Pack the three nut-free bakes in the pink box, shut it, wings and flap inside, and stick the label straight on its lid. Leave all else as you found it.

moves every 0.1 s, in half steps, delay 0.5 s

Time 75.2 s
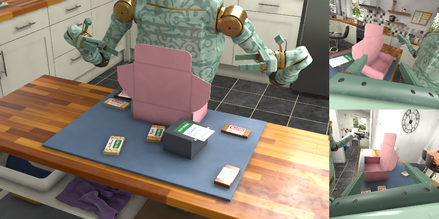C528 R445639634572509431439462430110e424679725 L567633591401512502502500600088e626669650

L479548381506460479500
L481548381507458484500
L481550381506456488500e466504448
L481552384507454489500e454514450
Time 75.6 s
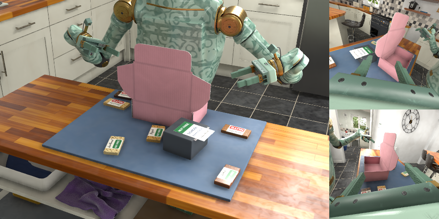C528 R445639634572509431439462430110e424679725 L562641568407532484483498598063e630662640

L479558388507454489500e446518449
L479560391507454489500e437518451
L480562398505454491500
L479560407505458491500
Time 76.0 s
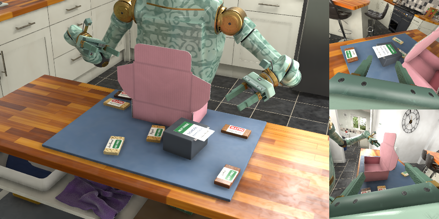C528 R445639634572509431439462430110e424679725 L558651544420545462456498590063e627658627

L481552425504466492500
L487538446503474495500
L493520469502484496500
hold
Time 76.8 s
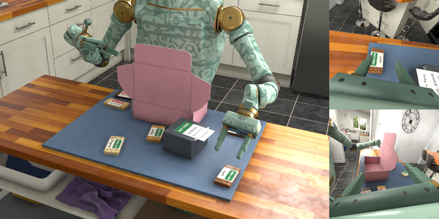C528 R445639634572509431439463430110e424679725 L551674506455557431416500554063e603663608

L499524480498494501500
L501540466500492500500
L500550459500492500500
L500548464500494500500
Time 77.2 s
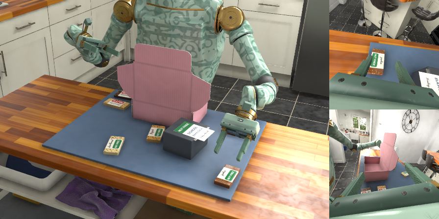C528 R445639634572509431439462430110e424679725 L551674505457558431415500553063e601663608

L498538478
L498524491500498500500
hold
hold
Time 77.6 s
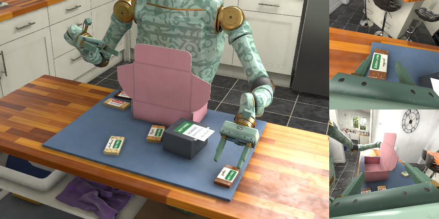C528 R445639634572509431439462430110e424679725 L551680500459557429413500550063e598664607

L502504499500500500497
hold
L501504502503500500497
hold
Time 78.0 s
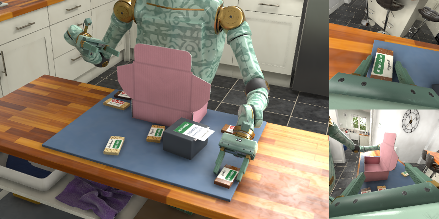C528 R445639634572509431439462430110e424679725 L550687496461557428412500548063e592665605

L501504502503500500497
L500504500
L500504500500500500497
hold
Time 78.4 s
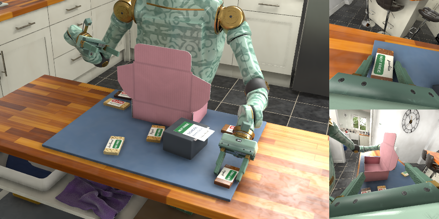C528 R445639634572509431439462430110e424679725 L550687495461557427412501548057e592665605

L501504502503500500497
L501504502503500500500
L501504502503500500497
hold
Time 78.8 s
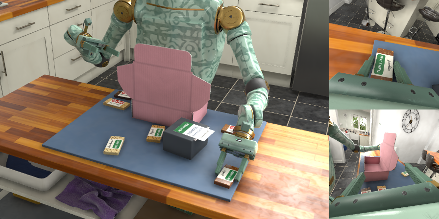C528 R445639634572509431439462430110e424679725 L550687495461557428412500548051e592664605

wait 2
L502478506
L506452513500502500500e532484498
L510426535500512500500
L513422567503524497500
L514430597503538495500
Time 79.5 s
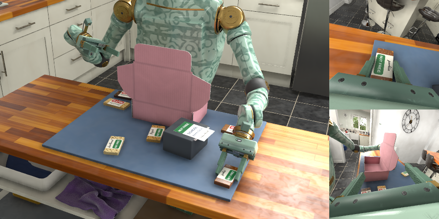C528 R445639634572509431439462430110e424679725 L550687496461557428412500548050e592664604

L514442617505550493500
L518450627505554493500
L517452630505556493500e584456543
L511454632505556493500e572456542
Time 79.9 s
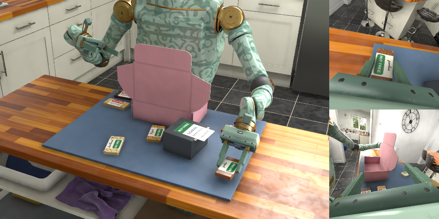C528 R445639634572509432439462430110e424679725 L551678499459557429414501550050e598662605

L507454633506554495500e563452539
L500458636509552495500e553452534
L490462637509552495500e540458527
L466474630508554494500
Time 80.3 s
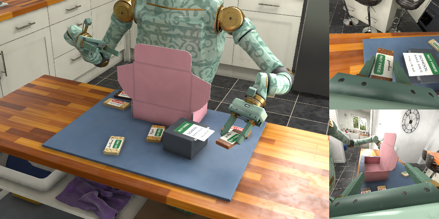C528 R445639634572509432439462430110e424679725 L555666521443562446433502574050e618654612

L443486620505552493500
L420500608502548493500
L404510595499544496500e459522456
L398516587499542496500e438538445
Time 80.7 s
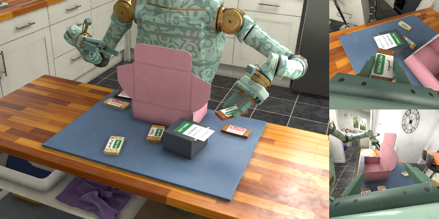C528 R445639634572509432439462430110e424679725 L556657549430566473465501594050e632645621

L397516583498542494500e425542439
L402514579496540495500e417536441
L408514574497536497500e416532447
L428510558497528497500e429524460
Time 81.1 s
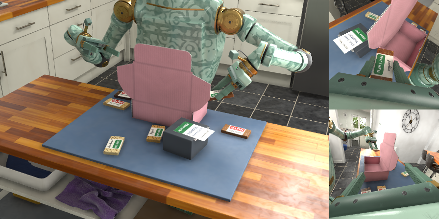C528 R445639634572509431439462430110e424679725 L545654573430571500500499600050e634640620

L450506540499520498500
R501498502 L476502522
L492500509500504500500
hold
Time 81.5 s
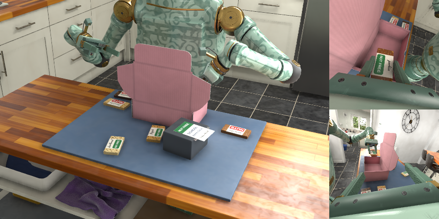C528 R445639634572510431439462430110e424679725 L524658590436574519528500596050e619648608

hold
L493522498
L485546494500498500500
L478570492
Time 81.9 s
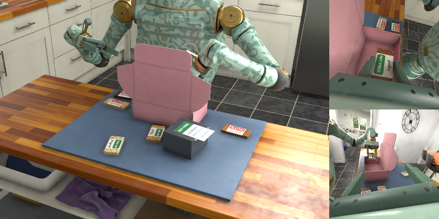C528 R445639634572509431439462430110e424679725 L513660599441575528542500591050e608652602

L476582489498496501500
L481578492
L485564497
L489550499500498500500
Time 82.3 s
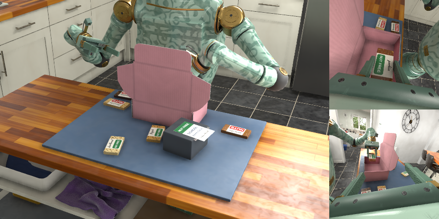C528 R445639634572509431439462430110e424679725 L513662599441576528542500591050e607652602

L494540499500498500512
L498522501
hold
hold
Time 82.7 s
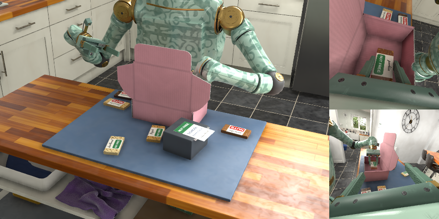C528 R445639634572509431439463430110e424679725 L508678597440576527541500591050e606659606

hold
hold
hold
R494492479510504500496 L504474499
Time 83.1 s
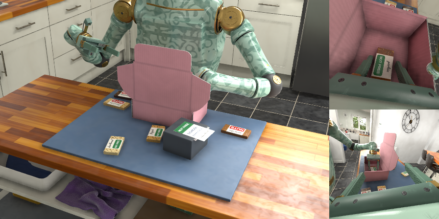C528 R445639634572509431439462430110e424679725 L507686597440575526540500592062e605662608

R485482456520508499488 L513446497e504484489
R476472429531510501500 L532420498
R470466411540514501493 L547404501
R470464399545518502500e410422385 L559402506501502504500
R473470390547520504496e429416377 L563410511502502509500
R488488386543522506500e453420378 L555434514503502510500
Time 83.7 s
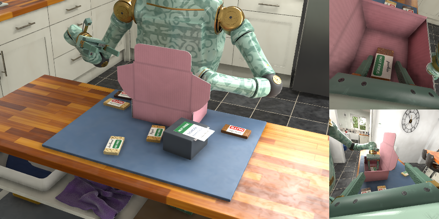C528 R445639632572511431438464430106e422679723 L507685597440576526540500592062e605661608

R502510385540522511500e477430385 L539456517503502510500
R519532390534522516500e502446393 L520478512503502507500
R533544394528522519500
R538552397522520518500
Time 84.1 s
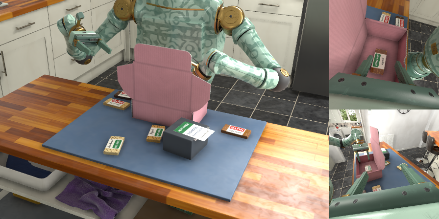C528 R439633615566530431432484428091e404667704 L515666597439575526540501592062e612653605

R539556402519518518500
R540564406514518512500
R539572412507518505500
R537582419496516498500e552530466
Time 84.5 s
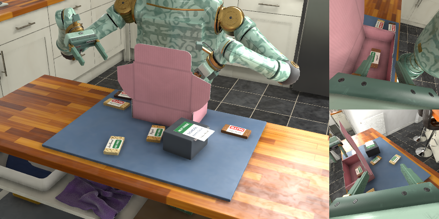C528 R439634591553554435423499436087e398652680 L524656600435570528541502591062e620648609

R537586424488514494500e546540484
R532586431484514490500e546546494
R531580439484512490500
R525562454485510491500
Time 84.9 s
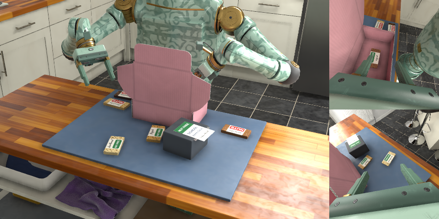C528 R447646570538569438415499447087e406647662 L524656600435570528541502591062e620648609

R519542469488506494500 L501500502
R509522485
hold
hold
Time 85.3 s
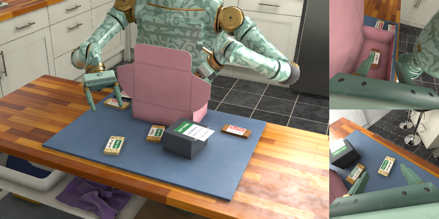C528 R454664554533564431410499456087e416654656 L524656600435570528541502591062e620649609

hold
hold
hold
R501498502
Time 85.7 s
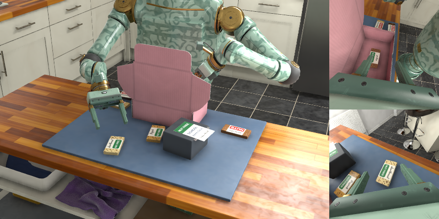C528 R457674546532557425408500461087e424660656 L524656600434570528541502591062e621648610

hold
R500498500
R500498500
hold
R502500499
R505516491500502500500
R508534481500504500500
R511552473500504500500
R512558470500504500500
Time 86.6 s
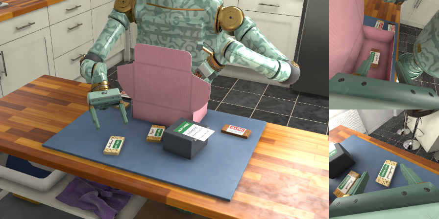C528 R457674546532557425408500461087e424660656 L524656600434570528541502591062e621648610

R510550477
R504536486500502500500
R501520494
hold
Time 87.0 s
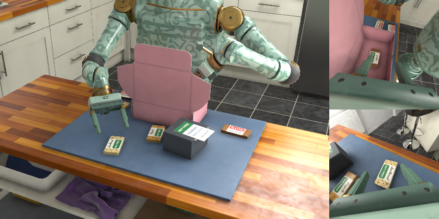C528 R458679544531557424407500462087e426661655 L524656600434570528541502591062e621648610

hold
R501498502500500500497
hold
R500498500500500500497
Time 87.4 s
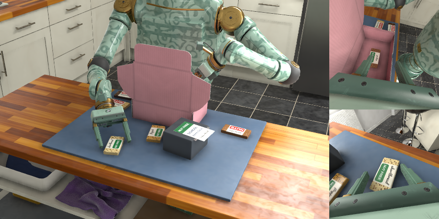C528 R460688539530558424407500464087e433662652 L524656600434570528541502591062e621648610

R500498500
R500498500500500500497
hold
R501498502500500500497
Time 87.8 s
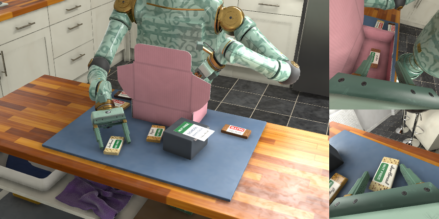C528 R460689539530557424407500464084e433662652 L524656600434570528541502591062e621648610

hold
R501500502500500500497
hold
R500498500500500500497
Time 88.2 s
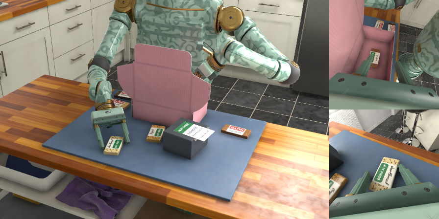C528 R460689539530558424407500464078e433662652 L524656600434570528541502591062e621648610

hold
R500500500500500500497
hold
R500500503500500500497
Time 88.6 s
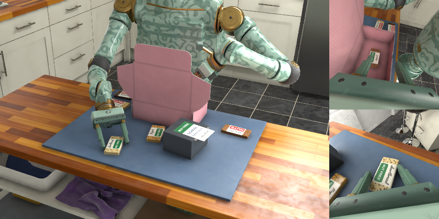C528 R460689539530558424407500464072e433662652 L524656600434570528541502591062e621648610

hold
R498502501500500500497
hold
R500500500500500500497
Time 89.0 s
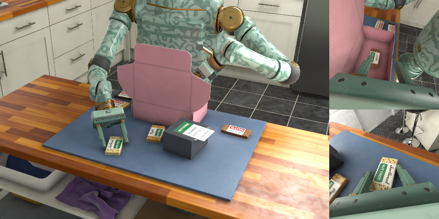C528 R460688539530557424407500464067e433662652 L524656600434570528541502591062e621648610

hold
R500500500498500501497
hold
R500502500501500502497
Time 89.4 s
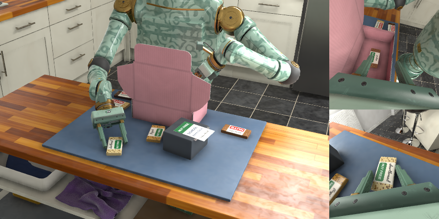C528 R460688539530557424407501464061e433662652 L524656600434570528541502591062e621648610

hold
R500502500500498500500
R500500500500498500497
hold
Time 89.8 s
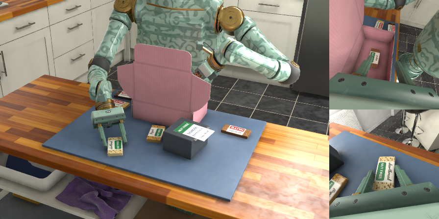C528 R460688539529557423407500464057e433662652 L524656600434570528541502591062e621648610

R500500500500500500497
hold
R501498502498500501497
hold
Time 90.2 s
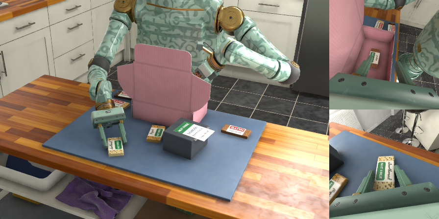C528 R460689539530557424407500464054e433662652 L524656600434570528541502591062e621648610

R500498500500500500497
hold
hold
hold
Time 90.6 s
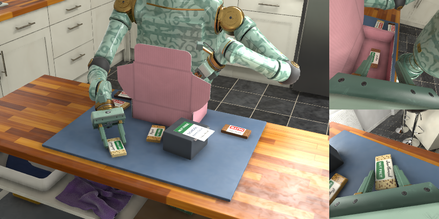C528 R460689539530558424407500464050e433662652 L524656600434570528541502591062e621648610

R498474507
R496448514
R485430535501494502500
R476426560503488503500
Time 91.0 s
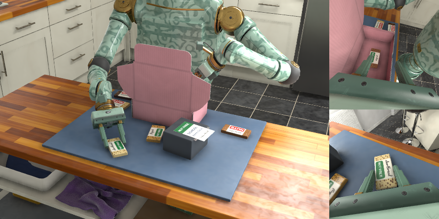C528 R460689539529558424407500464050e433662652 L524656600434570528541502591062e621648610

R464434586501484504500
R458450604502480506500e417494567
R452458613502476506500e419490575
R454460614504476505500e422482578
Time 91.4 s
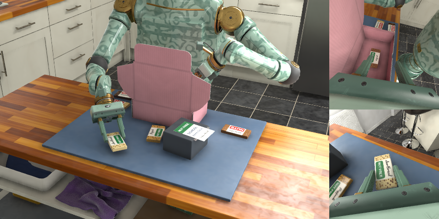C528 R460682541530558424407500464050e431661652 L524656600434570528541502591062e621648610

R459460615504476505500e429476581
R467460619504476505500
R483460622503478503500
R502464624501478502500
